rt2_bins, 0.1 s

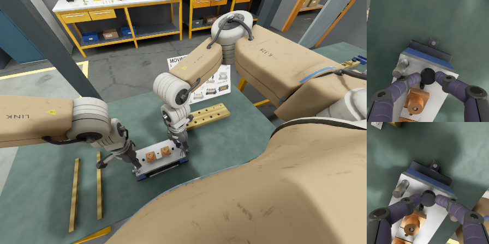R 291 -148 116, -1 0 -100, -97 -24 1, 18, tips 0 -17 145, 0 18 146. L 323 43 116, 1 0 -100, 97 24 1, 18, tips 0 18 146, 0 -17 145. Base. Head -32 55. Camera 79 -40 633, 48 -30 -82, -53 -85 0

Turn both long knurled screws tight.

0 128 128 128 129 128 130 249 128 124 130 128 135 132 128 128 128 128 128 131 249 128 133 130 128 122 131 128 128 128 128 128
